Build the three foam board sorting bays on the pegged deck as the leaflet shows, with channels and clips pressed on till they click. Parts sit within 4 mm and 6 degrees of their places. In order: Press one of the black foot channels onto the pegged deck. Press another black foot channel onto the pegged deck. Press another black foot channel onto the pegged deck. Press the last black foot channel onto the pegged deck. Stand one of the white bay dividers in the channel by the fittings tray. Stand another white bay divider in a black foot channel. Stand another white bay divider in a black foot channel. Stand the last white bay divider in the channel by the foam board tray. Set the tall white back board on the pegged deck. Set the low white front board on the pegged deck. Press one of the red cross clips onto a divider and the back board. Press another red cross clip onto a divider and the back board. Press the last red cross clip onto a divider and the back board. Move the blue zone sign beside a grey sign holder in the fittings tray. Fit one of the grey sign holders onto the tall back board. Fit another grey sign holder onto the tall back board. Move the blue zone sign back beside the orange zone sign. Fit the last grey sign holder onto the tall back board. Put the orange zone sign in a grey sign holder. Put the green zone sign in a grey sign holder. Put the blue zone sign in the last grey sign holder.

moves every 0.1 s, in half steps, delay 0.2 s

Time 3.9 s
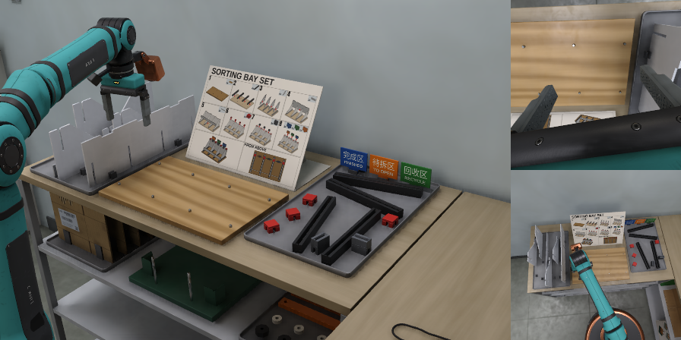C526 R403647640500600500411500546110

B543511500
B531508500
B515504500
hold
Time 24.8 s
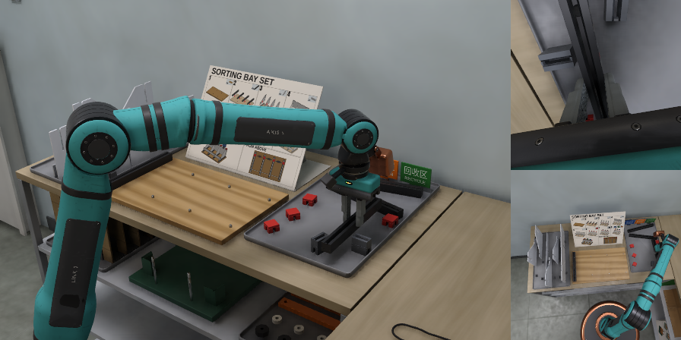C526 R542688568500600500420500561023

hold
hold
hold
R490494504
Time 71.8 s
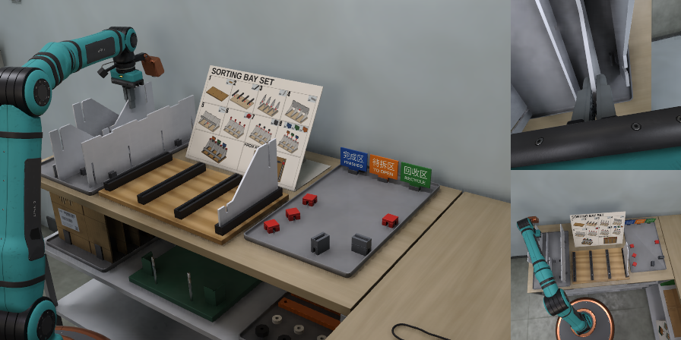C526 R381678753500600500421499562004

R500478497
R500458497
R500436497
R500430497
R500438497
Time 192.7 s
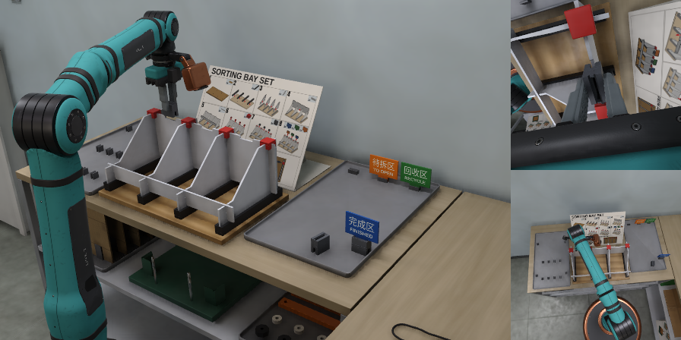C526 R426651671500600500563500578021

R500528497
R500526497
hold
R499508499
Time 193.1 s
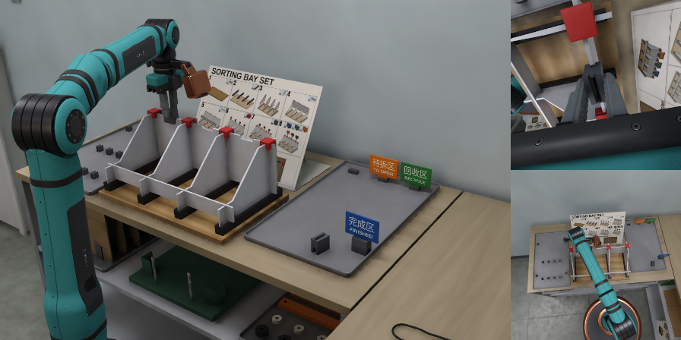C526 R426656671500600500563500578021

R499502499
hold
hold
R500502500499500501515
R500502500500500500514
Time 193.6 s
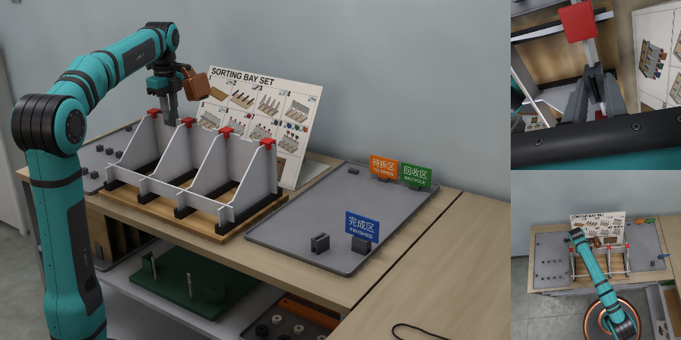C526 R426658671501600500563500578021

hold
hold
R499486496
R500470497
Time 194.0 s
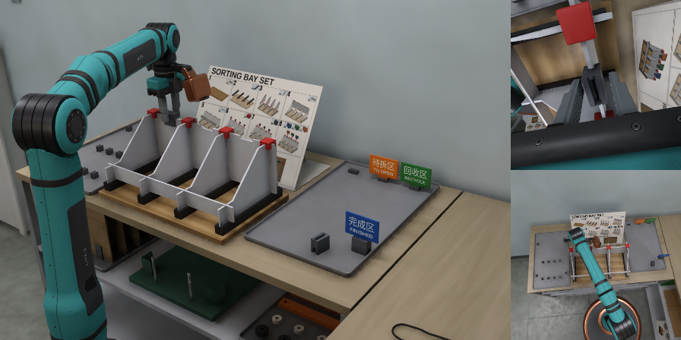C526 R426658671501600500563500578035

R502448496
R504426493
R516426476499494501505
R535442456500486500500
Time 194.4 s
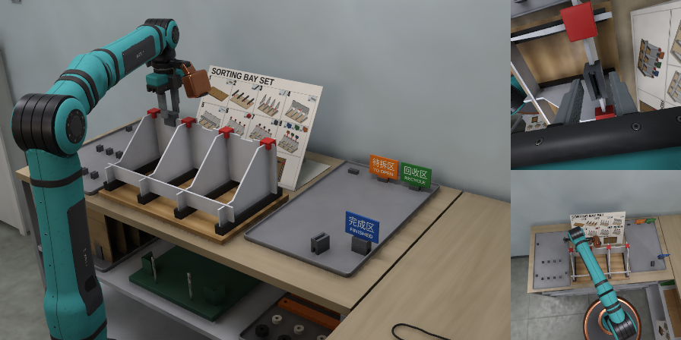C526 R426654671501600500563500578035

R560472427500476500500
R585498400500466500500
R601514382500460500500
R608520373500456500500
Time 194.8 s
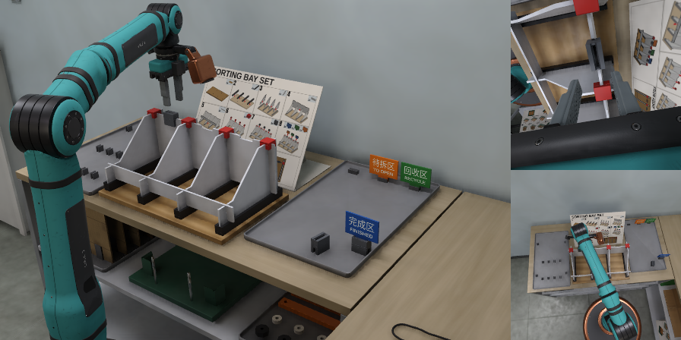C526 R431644665500600500557500582040

R608522370500456500500
R610522368499456499500
R610518368500456497500
R610514368500454497500
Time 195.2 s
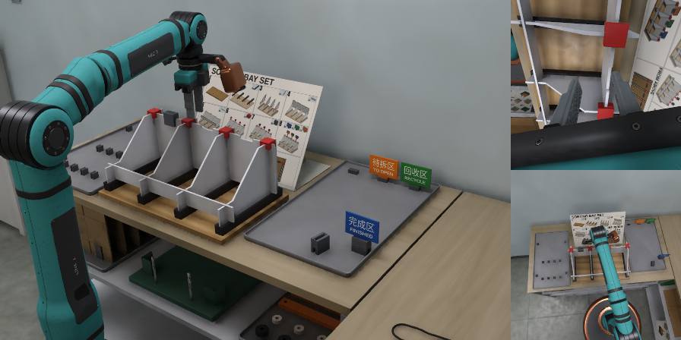C526 R449647644499600500535500594040

R610510368500454497500
R611510367497454497500
R612514369497456497500
R610520368499456499500
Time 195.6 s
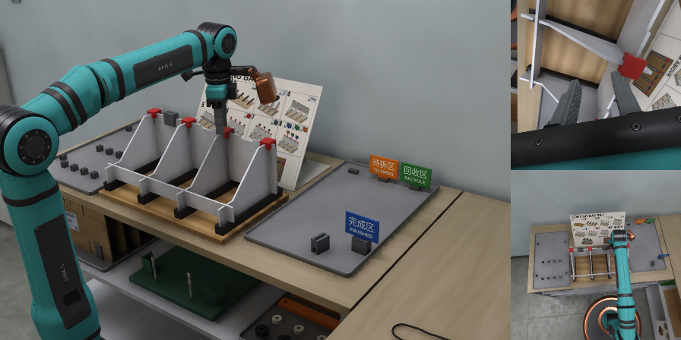C526 R468650622499600501509499600040

R607534371499458499500
R604552374500458497500
R601568380499460496500
R596580384497460497500
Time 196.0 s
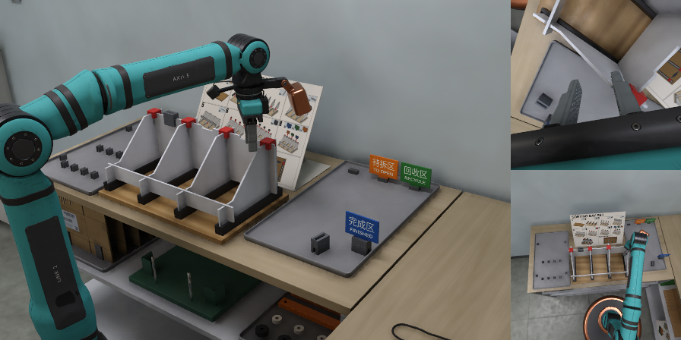C526 R486654600499600501482499598040

R595588388499462499500
R593592389499462499500
R591592392499462499500
R585590398499464499500
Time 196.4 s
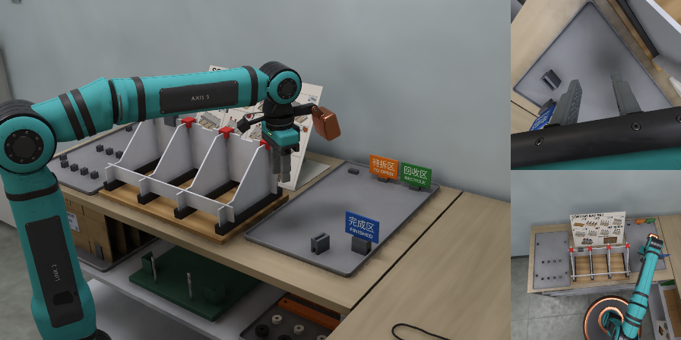C526 R503667580499600501460499591040

R572578413499470499500
R553558433499478499500
R532534458499486499500
R516516479
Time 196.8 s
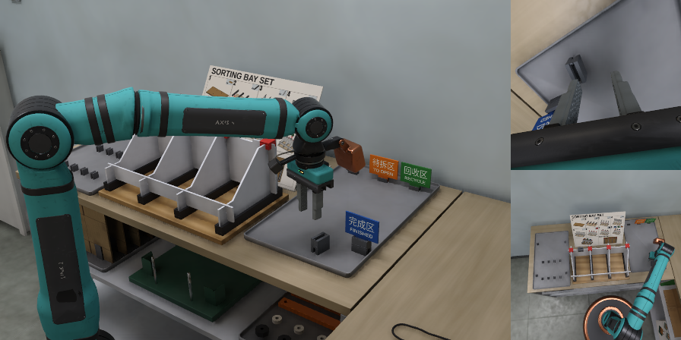C526 R518682562499600501441499581040

R504504493
hold
hold
hold
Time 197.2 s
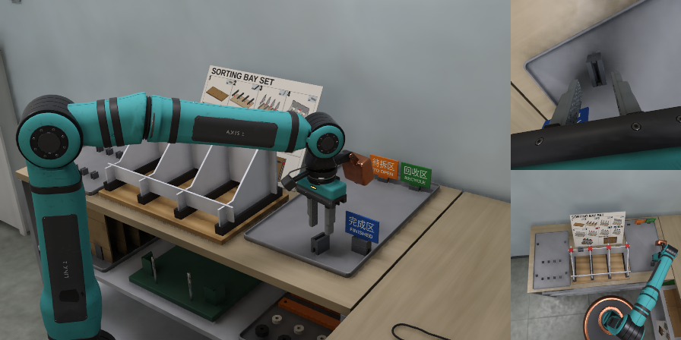C526 R523687557499600500436499577040

hold
R497498500
R496498501
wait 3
R496508498
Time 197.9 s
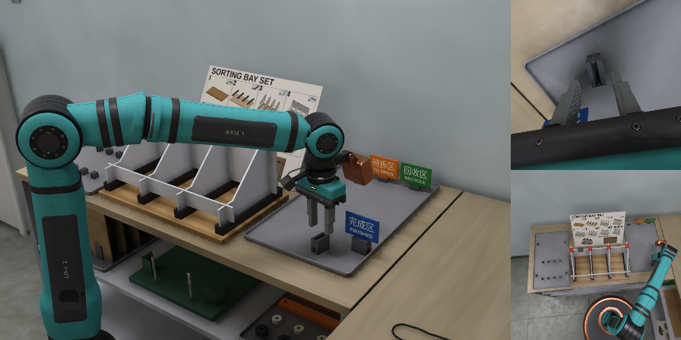C526 R522687557500600500436500577040

R496520498
R497536500
R496546501
R496542501
R497528500
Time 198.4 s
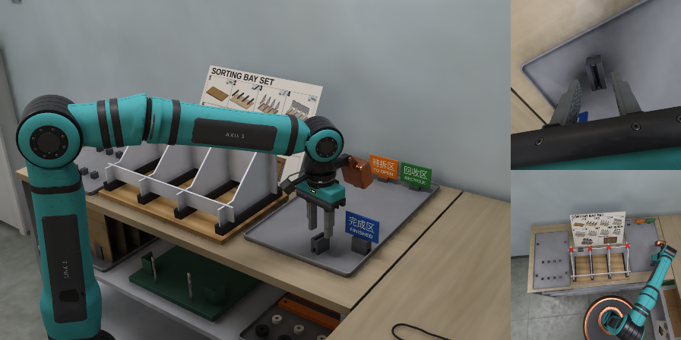C526 R522690557500600500436500577040

hold
hold
hold
R497498500500500497460
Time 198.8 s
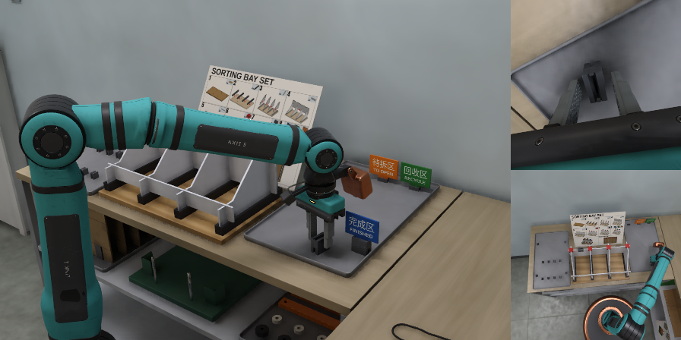C526 R522696558500600500436500577040

hold
hold
hold
hold
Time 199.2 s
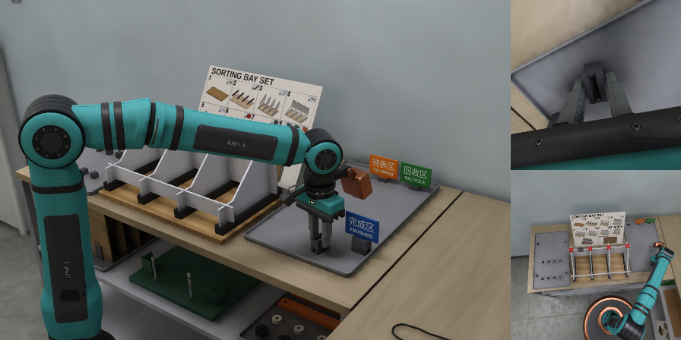C526 R522697558500600500436500577021

hold
R499492499
R499480499
R499462499
R497442500
R497434500
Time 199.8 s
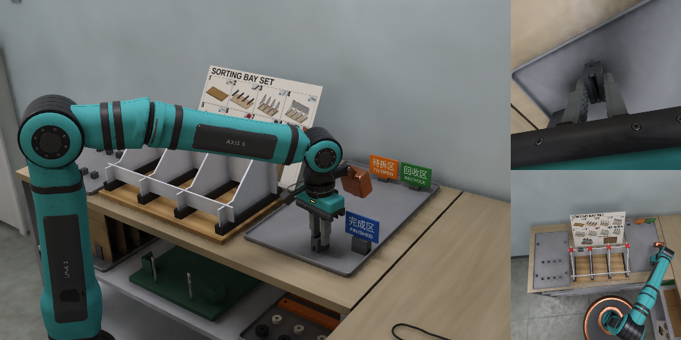C526 R522695558501600500436500577021

R497442500
R496460498
hold
hold
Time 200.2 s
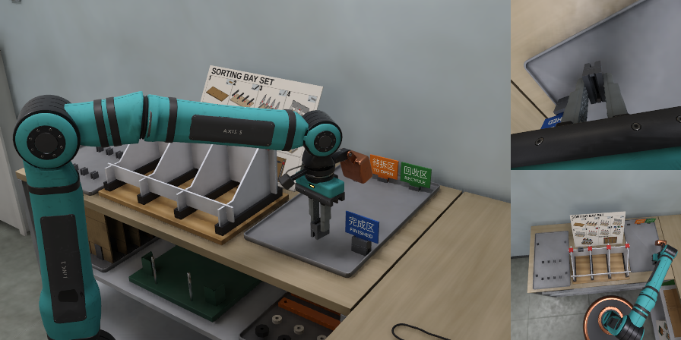C526 R522685558501600500436500577021

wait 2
R494490506500504500500
R488480514500506500500
R472462535500516500500
R455446557500524500500
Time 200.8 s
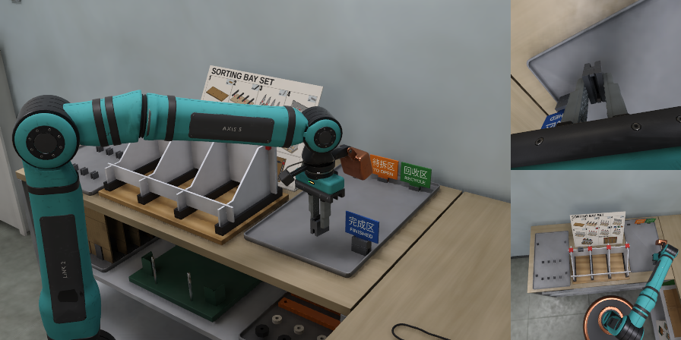C526 R522684558501600500437500577021

R436430580500534500500
R423418596501540501500
R417414604501546501500
R417412607501546501500
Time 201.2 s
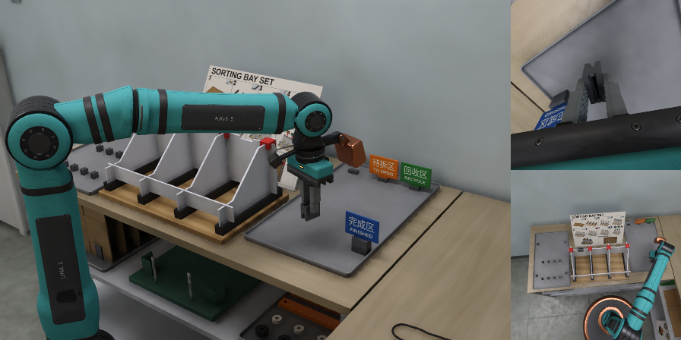C526 R516676566501600500447501585021

R415410608501548501500
R415412608501546501500
R412416611501548501500
R411422612501548501500
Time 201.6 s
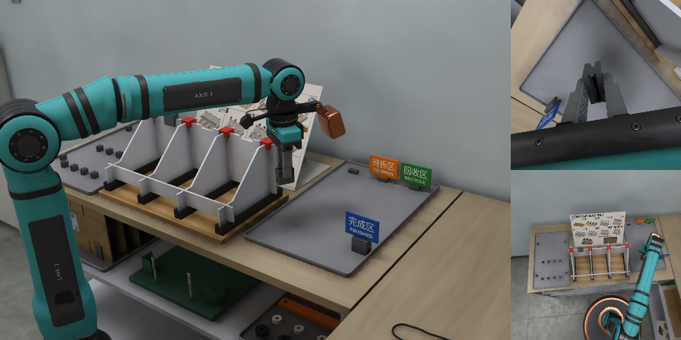C526 R502661585500600499472501596021

R406438616501550501500
R405454621501552501500
R402472626501554501500
R400482628501556501500
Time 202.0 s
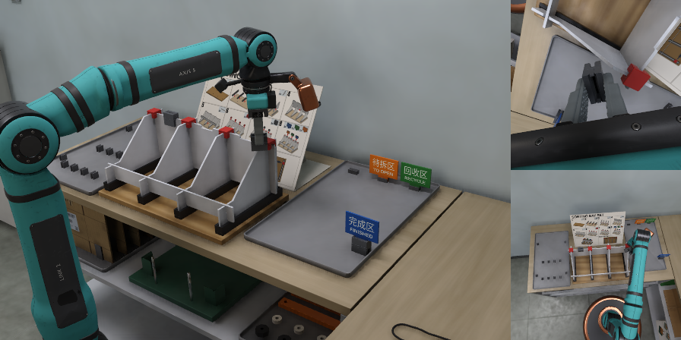C526 R487648604500600499501501600021

R399490629501556501500
R400496628501554501500
R406508619501552501500
R415516608501546501500
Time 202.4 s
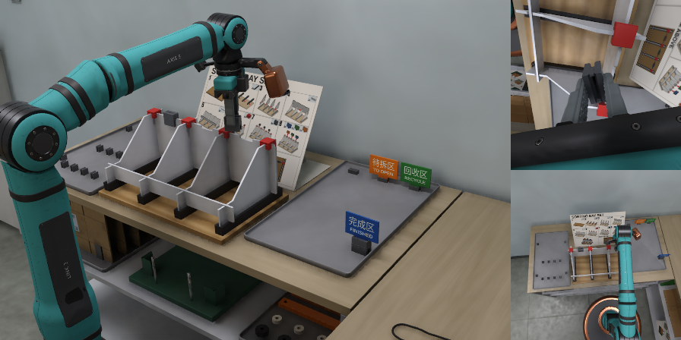C526 R471644626501600499533500594021

R434518582501536501500
R455514557501524501500
R477508531
hold
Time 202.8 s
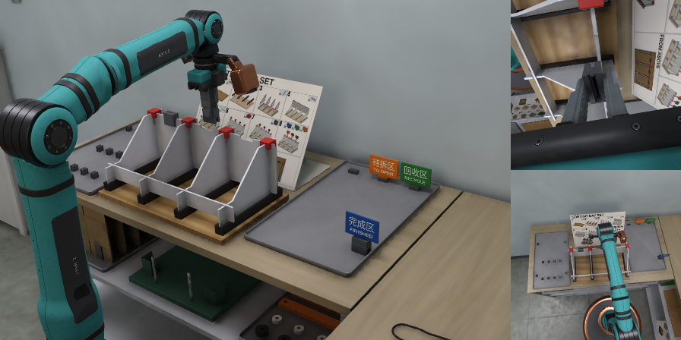C526 R456647645501600499558500581021

hold
hold
hold
hold
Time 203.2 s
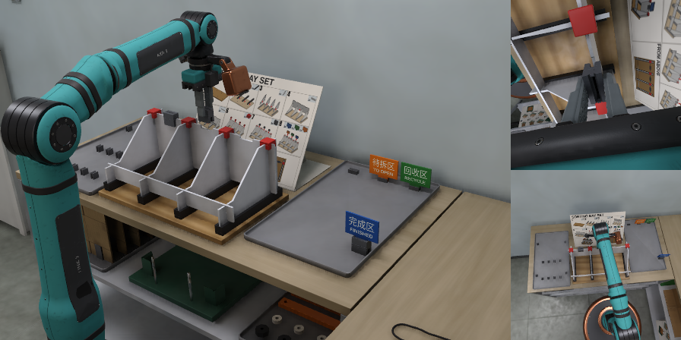C526 R454648649500600500562500578021

R500500497
R500500497500502500500
hold
R500498497
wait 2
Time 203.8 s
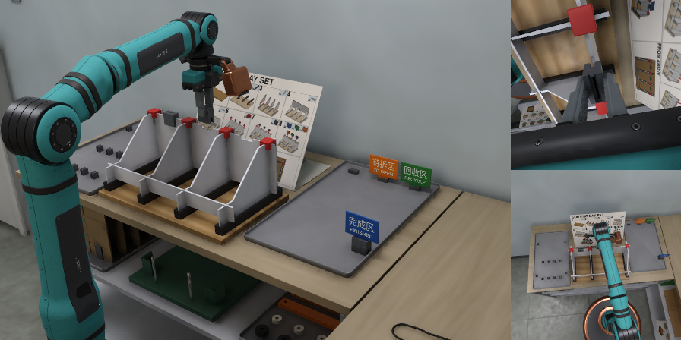C526 R454648649500600500563500578021

hold
R499506499
R499516499
R499524499
R499526499
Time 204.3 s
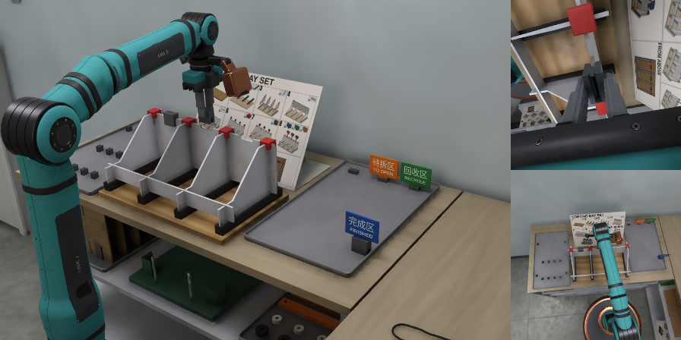C526 R454649649500600500563500578021

R499528499
R499528499
R499528499
R499526499
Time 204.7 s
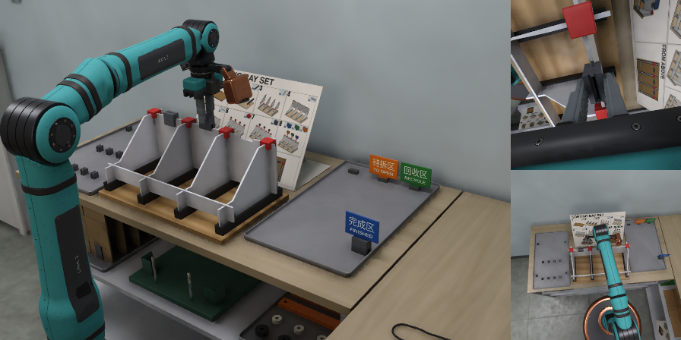C526 R454654649500600500563500578021

hold
hold
R499502499
hold
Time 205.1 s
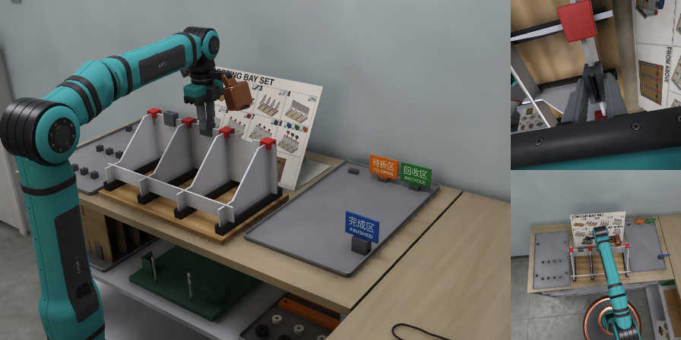C526 R454658649500600500563500578021

hold
R499502499500500500515
R499502499500500500514
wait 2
R500488497
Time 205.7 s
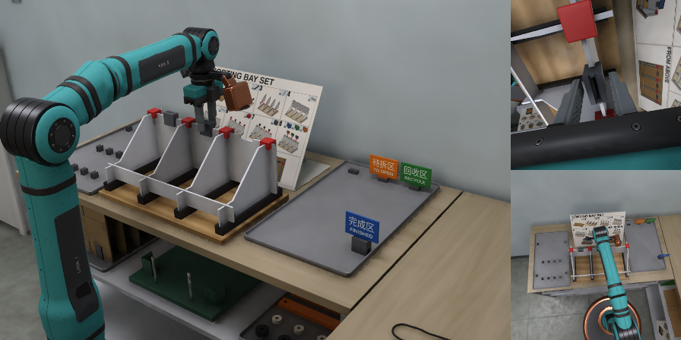C526 R454658649500600499563500578035

R499472499
R500450497
R503428494
R515426481500500500487
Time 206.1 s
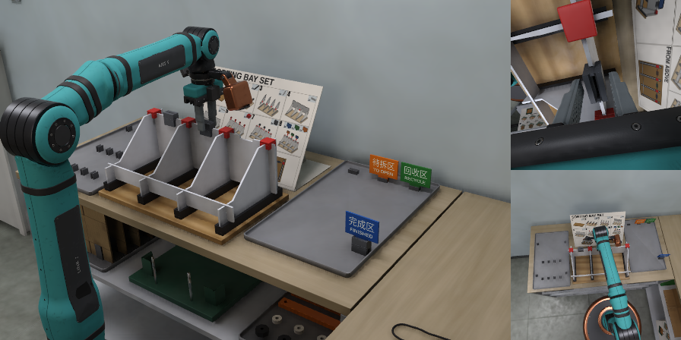C526 R454657649500600499563500578035

R532442464
R558470439
R581494414
R599510398
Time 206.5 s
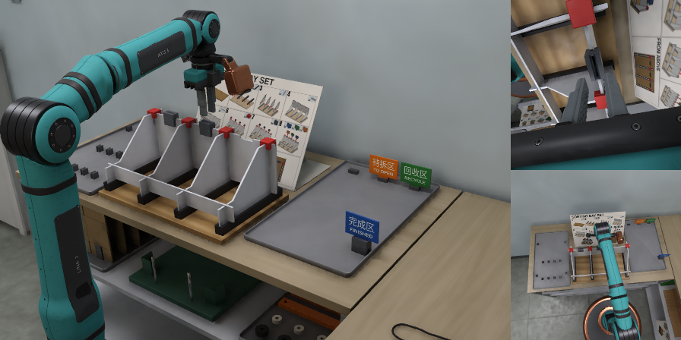C526 R456646646500600500563500578022

R608518387500502500500
R611522384
R612520383
R612520383500502497500
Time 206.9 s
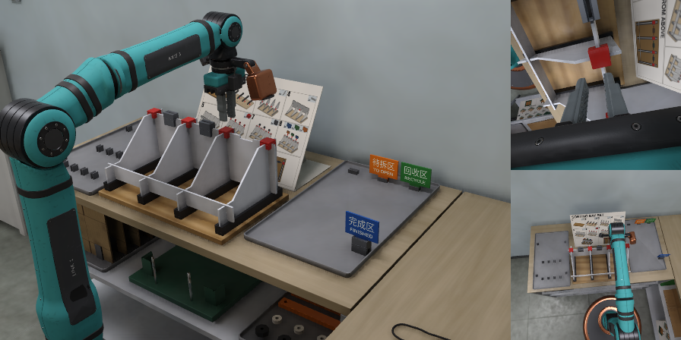C526 R472646631499600500563500578022

R612522383
R611526384
R611532384497502497500
R609538385
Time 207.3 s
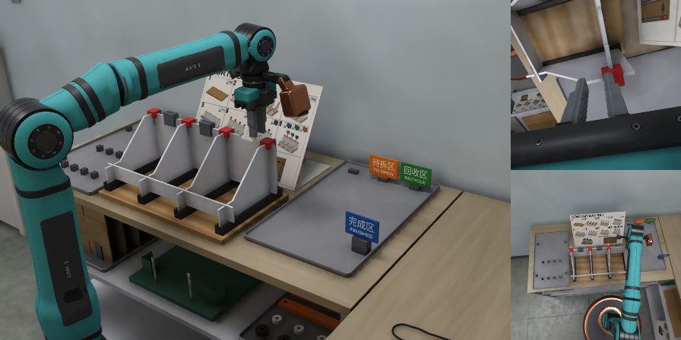C526 R491650611499600501564500577022

R609544385
R608546387499502499500
R608548387
R606550388
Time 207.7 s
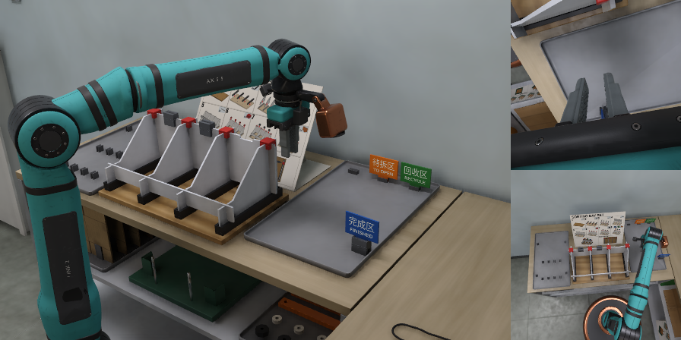C526 R510656591500600501565500576022

R606550388499502499500
R603548391
R599548395
R583542410
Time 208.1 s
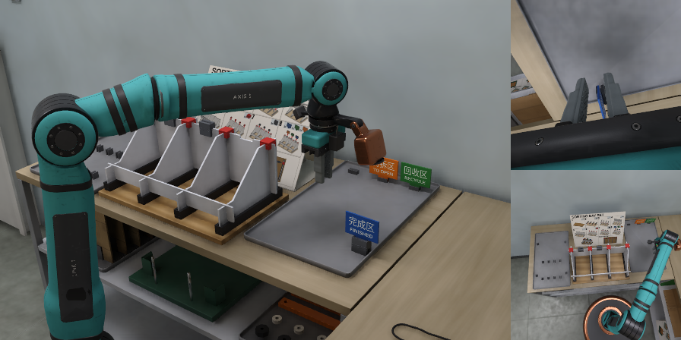C526 R528665572499600501565500576022

R561532434
R536518460
R517508481
hold
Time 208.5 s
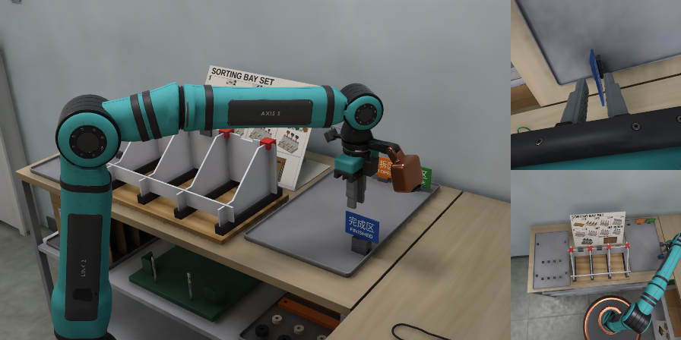C526 R543673556499600501566500575022

hold
hold
hold
hold
R496496501
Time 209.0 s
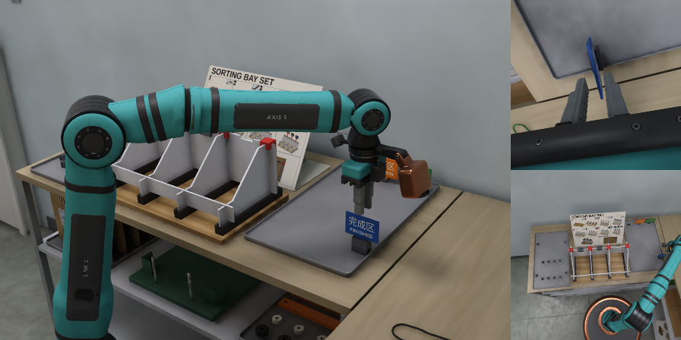C526 R546674554500600500566500575022

hold
hold
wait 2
R497510500
R497526500
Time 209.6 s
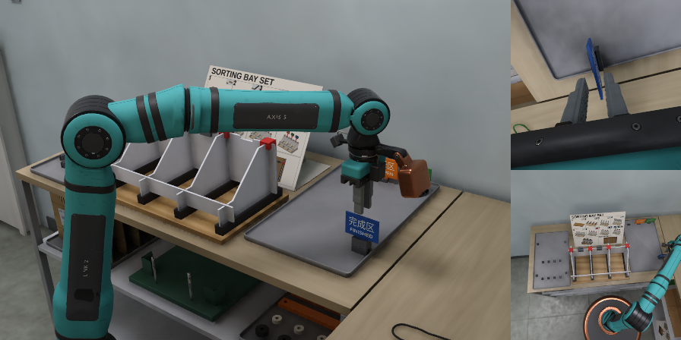C526 R546674554500600500566500575022

R497548500500498500500
R497558500
R496552498
R496534498
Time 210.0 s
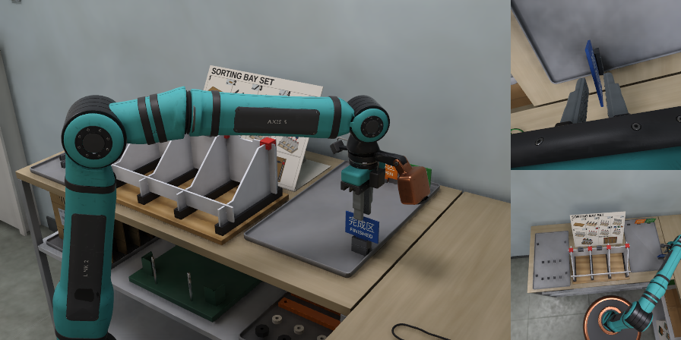C526 R545679554500600500565500576022

R496516498
hold
hold
R499498499
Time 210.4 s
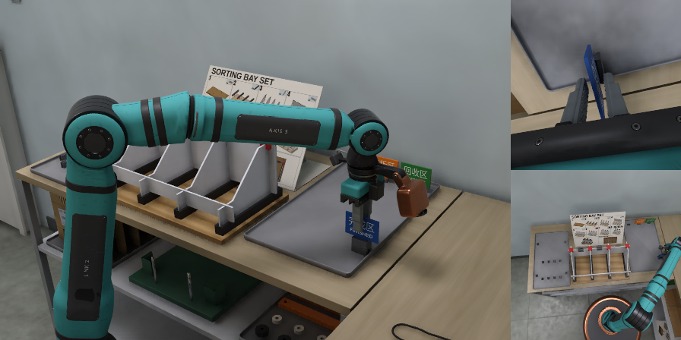C526 R545685554500600500565500576022

R499498499500500500478
hold
hold
hold
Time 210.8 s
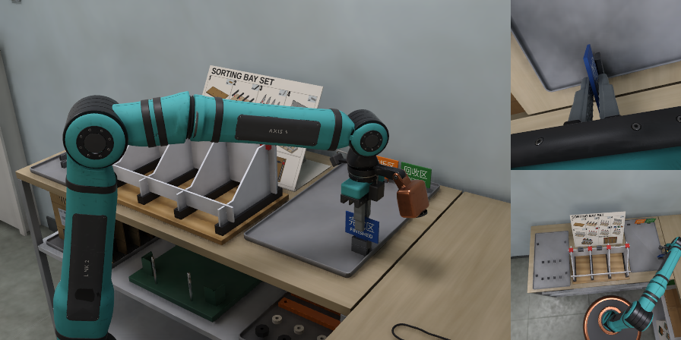C526 R545686554500600500565500576003

R497492500
R497480500
R497462500
R497442500
R497434500
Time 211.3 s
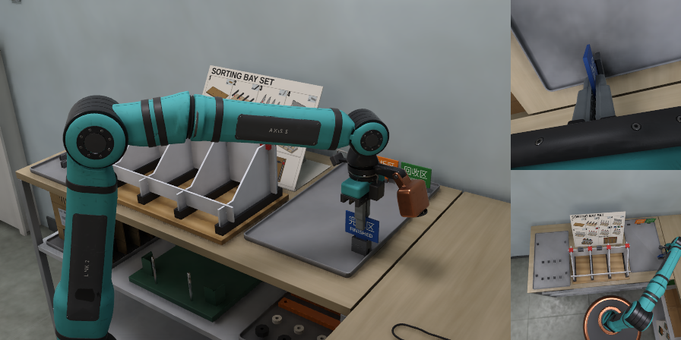C526 R545685554500600500565500576003

R499442499
R499460499
hold
hold
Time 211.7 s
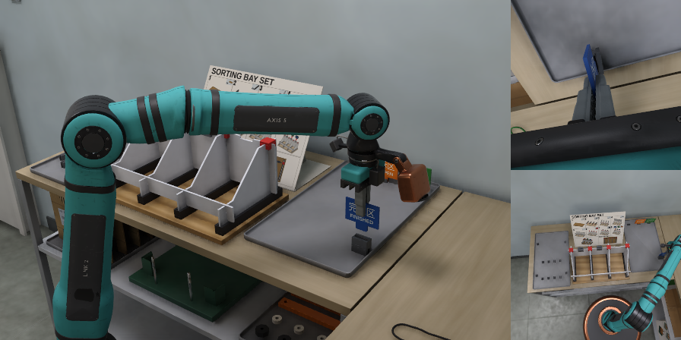C526 R545675554500600500565500576003

hold
hold
R498492507
R499488520
R501484551
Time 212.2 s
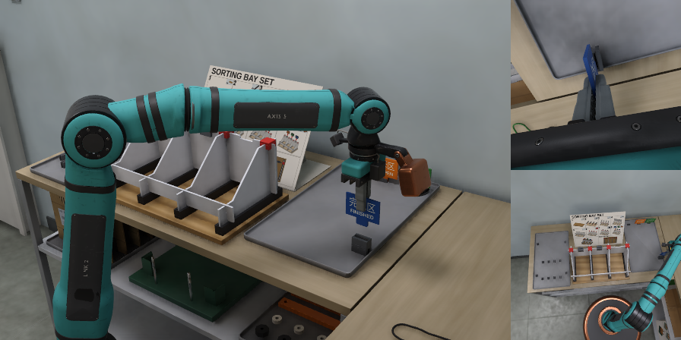C526 R545673554500600500565500576003

R505484584
R510482618500498500500
R512480640
R512478652501498499500
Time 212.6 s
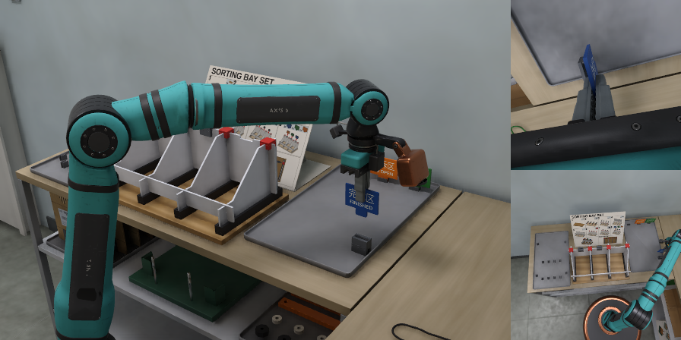C526 R546671564500600500565500576003

R512476655501498499500
R512474655
R513474656
R513474656503498500500
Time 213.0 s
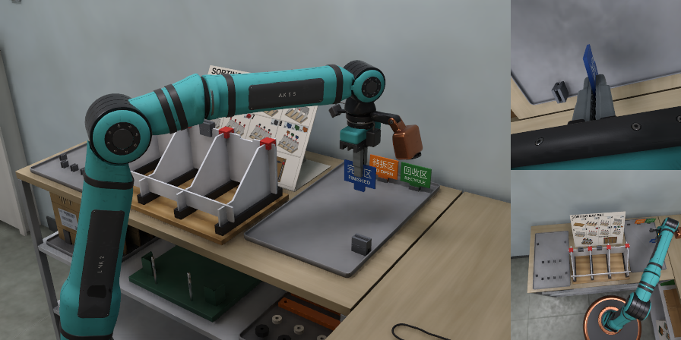C526 R549668590500600499564500577003

R513472656
R512470655
R512468655501498501500
R512470655
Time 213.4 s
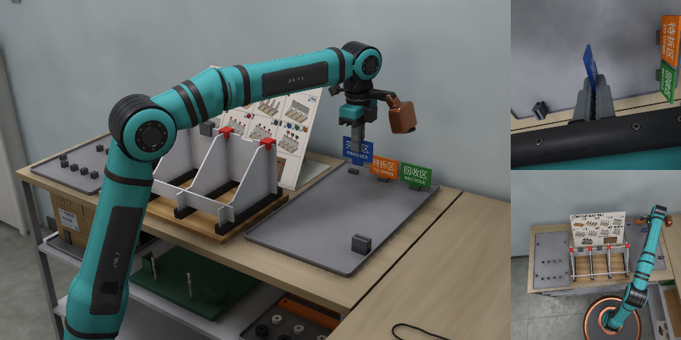C526 R552664617500600500563500577003

R513474650500498500500
R509488632501498499500
R509506608
R504536571
